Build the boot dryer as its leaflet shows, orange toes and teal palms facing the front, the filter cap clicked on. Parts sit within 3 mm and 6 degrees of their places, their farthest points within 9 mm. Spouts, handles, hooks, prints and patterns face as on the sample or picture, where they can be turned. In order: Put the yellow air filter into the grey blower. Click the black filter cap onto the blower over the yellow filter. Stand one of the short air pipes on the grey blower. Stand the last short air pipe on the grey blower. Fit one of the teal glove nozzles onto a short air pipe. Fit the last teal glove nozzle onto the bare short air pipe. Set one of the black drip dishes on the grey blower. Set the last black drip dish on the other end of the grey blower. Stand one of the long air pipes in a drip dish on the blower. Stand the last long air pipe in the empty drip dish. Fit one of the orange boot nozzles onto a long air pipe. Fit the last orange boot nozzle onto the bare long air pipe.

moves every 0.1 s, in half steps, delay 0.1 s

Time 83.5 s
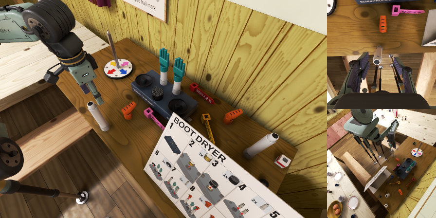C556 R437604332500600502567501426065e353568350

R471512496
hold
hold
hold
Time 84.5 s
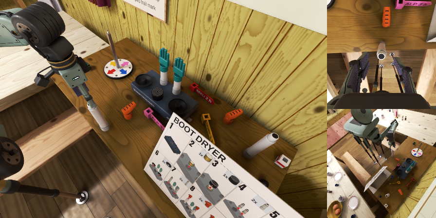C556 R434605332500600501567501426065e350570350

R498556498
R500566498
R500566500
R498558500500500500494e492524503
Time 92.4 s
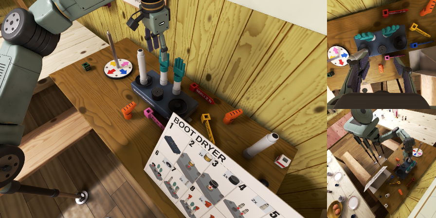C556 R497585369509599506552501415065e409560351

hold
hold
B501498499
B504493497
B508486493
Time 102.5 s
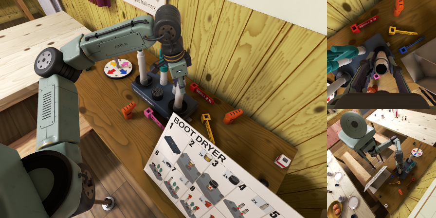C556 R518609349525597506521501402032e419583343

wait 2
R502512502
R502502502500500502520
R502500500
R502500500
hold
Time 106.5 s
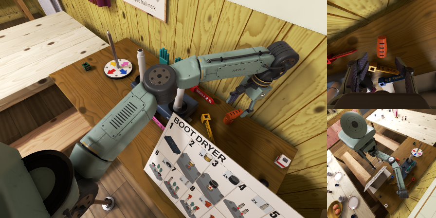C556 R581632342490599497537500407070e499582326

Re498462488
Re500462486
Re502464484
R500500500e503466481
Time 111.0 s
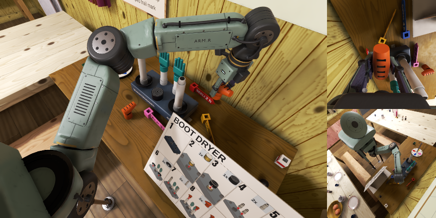C556 R552607344496599510409501458038e467563335

R459446508500568502500e454490505
R455446509500570502500e454492505
R451446510500570502500e450494506
R445446510498570502500e448498506
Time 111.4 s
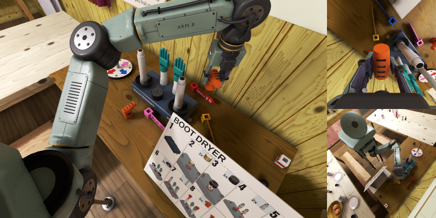C556 R543595345501599512400500506038e457561337

R437452512498568502500e442502507
R429460511498566502500e436510508
R421476512500562500500e424510508
R421496510500552502500e422512504
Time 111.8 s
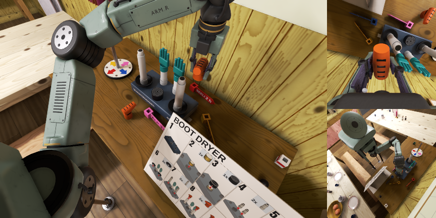C556 R529586348506599510415500552038e445561338

R438508507498536502500e438514503
R460514504498522502500
R482510503
R494506501500504500500
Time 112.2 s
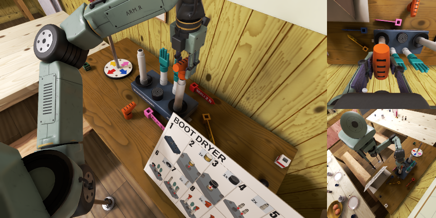C556 R518587349508599508429500570038e432564339

hold
hold
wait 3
R500508502498498500500
R501518504498496500500
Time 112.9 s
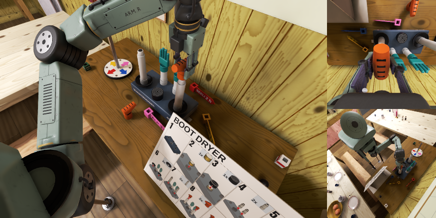C556 R518588349508599508429500571038e431565339

R500524502
R500522500
R500520500
R500520500
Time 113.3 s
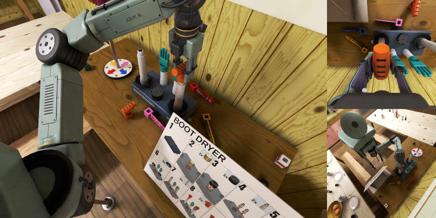C556 R518592349508599508428500570038e431568340

R500526500e494508501
R500530502e494508501
R500532502
R500530500
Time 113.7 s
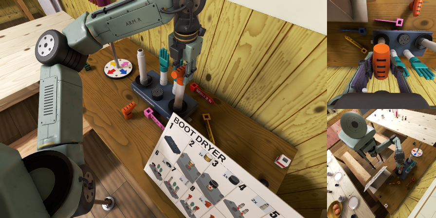C556 R518595349508599508428500570038e430568340

R500524500
hold
hold
hold
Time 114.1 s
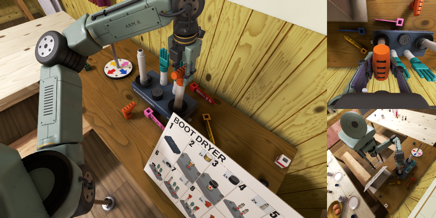C556 R518596349508599508428500570038e429569341

R502510502
R500500502
hold
R500498500
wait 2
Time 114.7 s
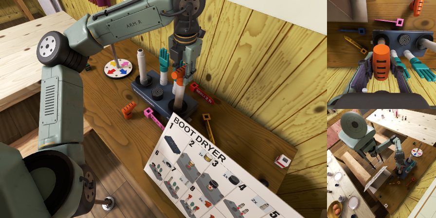C556 R518596350508599508428500570038e430569341

hold
R500498500500500500520
hold
hold
hold
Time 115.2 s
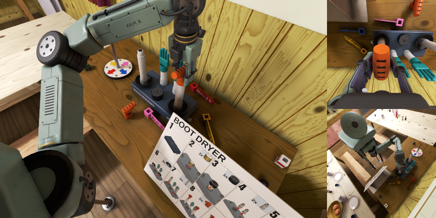C556 R518596350508599508428500570046e430569341

hold
hold
R500488500
R500468500e507480493
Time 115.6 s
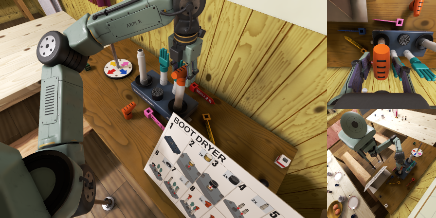C556 R518596350508599507428500570058e430569341

R500440500e514466488
R500416500e522456483
R495412491500500500512e519456481
R484428476e503464481
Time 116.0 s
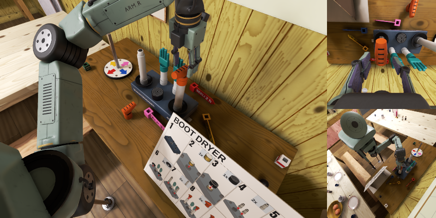C556 R518582350508599507428500570058e432563339

R465456459e475478484
R443478442500500498500e447492486
R424504437497500496500e422512490
R408530443497500496500e404534494
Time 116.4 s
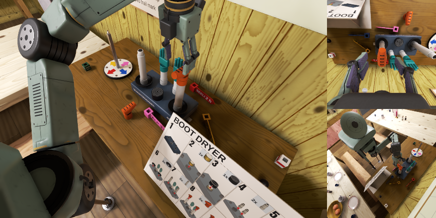C556 R509574340509599508428501570070e428558335

R403556462496502499500e393546490
R400576479494502499500e383546473
R407586498490502503500e386534459
R411594512489504508500e403534458
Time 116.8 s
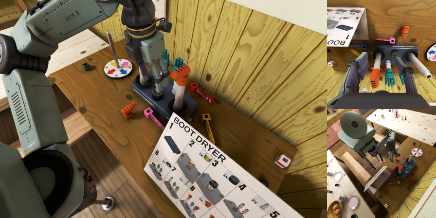C556 R487588334510599505429504570070e400568329

R418596523486504514500e429536470
R422600532485504521500e447524472
R425600538484504525500e465522483
R429600539482504527500e478514489
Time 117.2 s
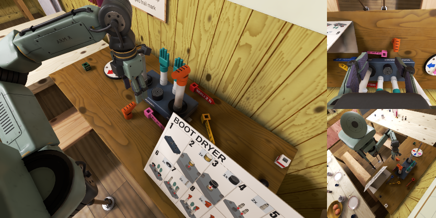C556 R473606339500600496431503572070e390573325

R439598538484504525500e489504494
R447594534487504520500e494510499
R462576526490502514500e497518505
R474552518495502509500
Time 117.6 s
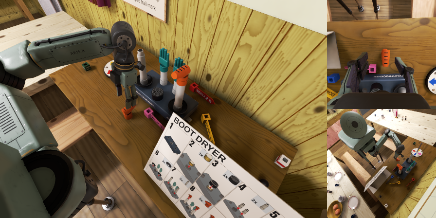C556 R461625346484598485432501574070e387575323

R487530510
hold
R500502500500500500500
hold
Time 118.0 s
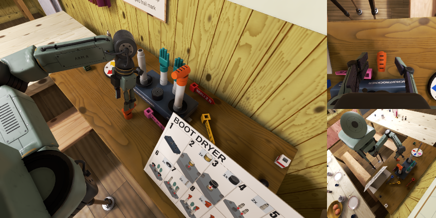C556 R458631348481597483433500574070e386578324

hold
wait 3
R500518502
R500538502
R500562502e497528507
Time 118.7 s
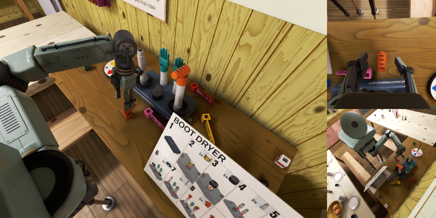C556 R459632348481597483433500574070e386579324

R500572502502502500500e495530505
R500574500e497534507
R500568498502500500495e497536507
R500552500e497528505
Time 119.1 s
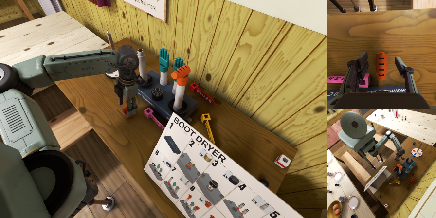C556 R459646348481597484434500575070e386586326

R500532500e496514501
R500514500
hold
hold
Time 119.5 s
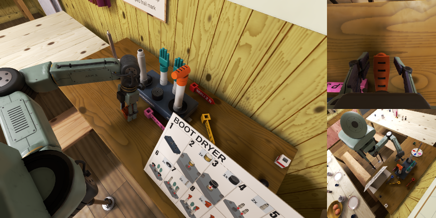C556 R459654348481597484433499574065e385589327

R500500500500500500462
hold
hold
hold
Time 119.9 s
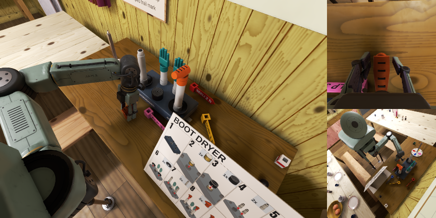C556 R459654348481597484433499574050e385589327

hold
hold
hold
hold
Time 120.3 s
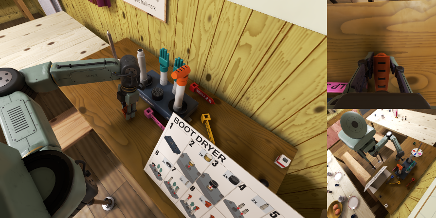C556 R459654348481597484433499574039e385589327

hold
hold
R502478500500492500500
R504452501500482500500
R512428502502462498500e505462493
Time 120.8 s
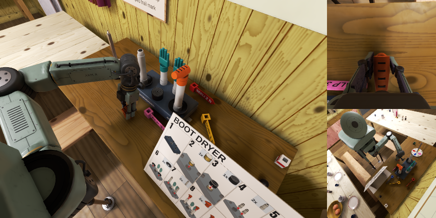C556 R459649348482597483429499570038e385588326

R523420503502444498500e505452491
R531420505502432498500e507450491
R533428507503430495500e507458491
R534434509503426495500e502458486
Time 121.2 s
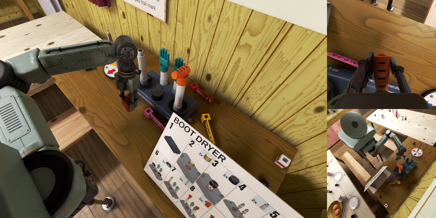C556 R464633349493598479406500534038e387578324

R530438510503426495500e501456482
R530442512501426494500e501456480
R531444516501426494500e498478488
R529446518501428494500e497494494
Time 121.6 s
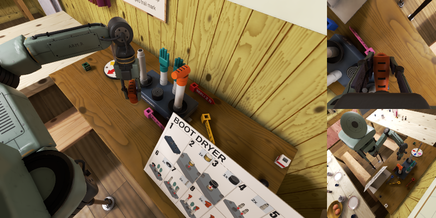C556 R470623351505598480401503488038e387571322

R527448518501428494500e496504499
R525448520499426494500e498504500
R524450523499426494500e501510506
R522450527497426494500e502500502
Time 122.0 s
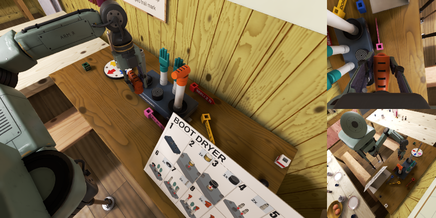C556 R475612355518597486420507441038e387571321

R520450527497426496500e505498503
R517450530495426497500e508486501
R515452534495428497500e511490504
R514452538495428497500e516496512
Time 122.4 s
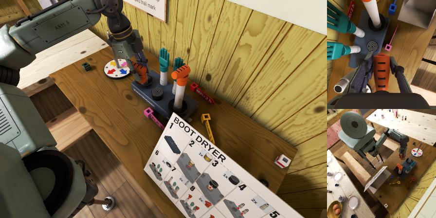C556 R480600362526596497466506406038e389569322

R510452541496426499500e520494513
R507452547494424499500e524488512
R504454552494426499500e528480510
R497456561496428501500e532482513
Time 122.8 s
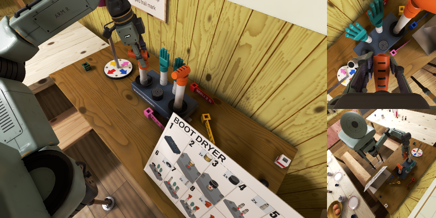C556 R481591370527596505512502401038e392568324

R490462568496428501500e535484515
R483478573496432501500e531492516
R477494576498440500500e527504520
R479508562498456502500e519512517
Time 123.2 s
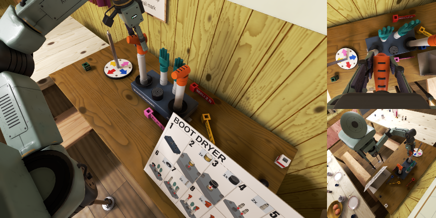C556 R478585386521597515561499421038e400565328

R484514541500472502500
R491510518
R497502505500496500500
R500500500
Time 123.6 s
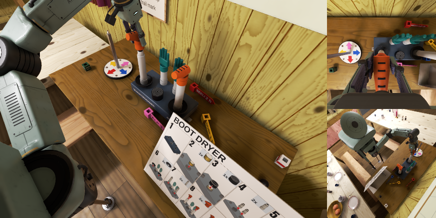C556 R476587391518597517570499429038e402566330

R500500500500500500500
hold
R500500500
hold
hold
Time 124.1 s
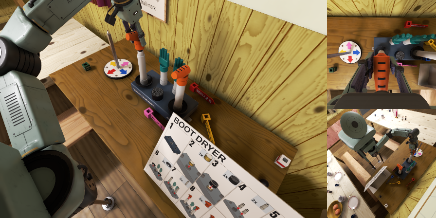C556 R476587391518597517571499429038e402566330

R502510498
R501522496
R502526498
R500522500
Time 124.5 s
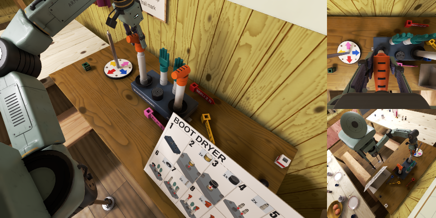C556 R476590391518597517571499429038e400568330

R498520500
R498520500
R500526500
R500530500e494508501
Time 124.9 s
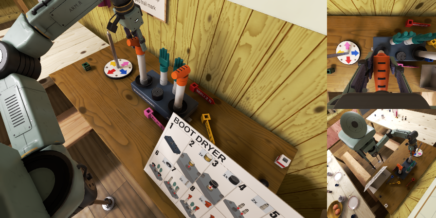C556 R476593391518597518571499429038e399570330

R500532502e494508499
R500530500
R500524500
hold
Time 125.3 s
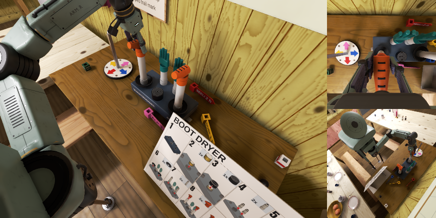C556 R476595391519596518571499429039e398571330

hold
R502512502
R502502502
R502500502
hold
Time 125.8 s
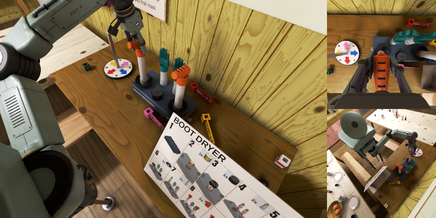C556 R476595391518597517571499429038e399571330

hold
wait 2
R500500500500500500519
hold
hold
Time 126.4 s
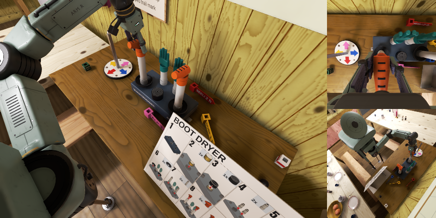C556 R476595391518597517571499429038e399571330

hold
hold
hold
R500488500
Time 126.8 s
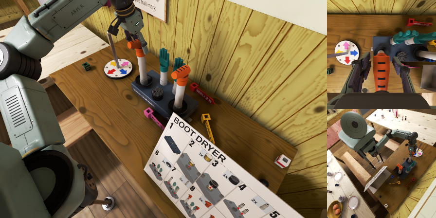C556 R476595391518597517571499429058e399571330

R500464500
R500434500e522464497
R500410500e531450493
R512410498500500500522
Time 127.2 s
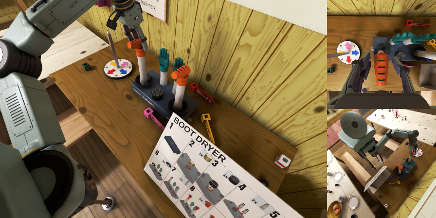C556 R476588391518597517571499429058e401567330

R531426491500500498500e546478511
R557452479505500493500e539496518
R585472463513498490500e524500511
R599486446525500490500e508492499
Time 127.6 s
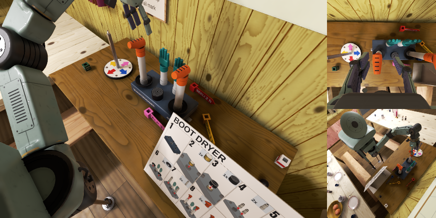C556 R484572388521596519571498429072e410561331

R594496441538500494500e502496500
R577500448538500496500e503506506
R555500463528500498500e507506507
R530502481514500498500e507500503
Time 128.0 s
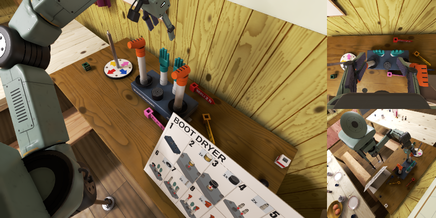C556 R501571378524589539571511431080e411561332

hold
hold
R500500500
R500500500
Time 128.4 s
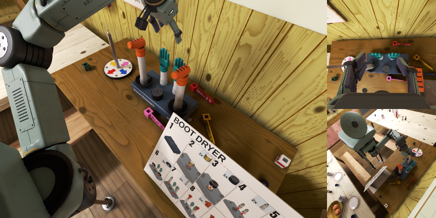C556 R505571376525586544571515431080e412561332

hold
hold
hold
hold
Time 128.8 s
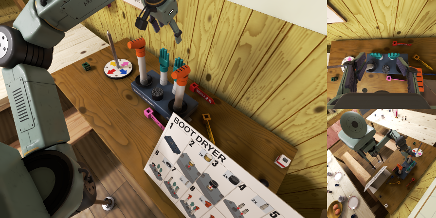C556 R505571376525586544571514431080e412561332

hold
hold
hold
hold
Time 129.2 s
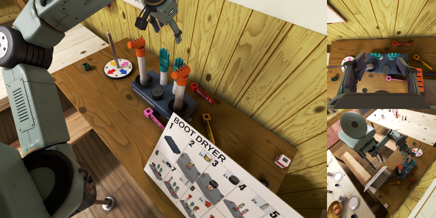C556 R505571376525586544571514431080e412561332

done
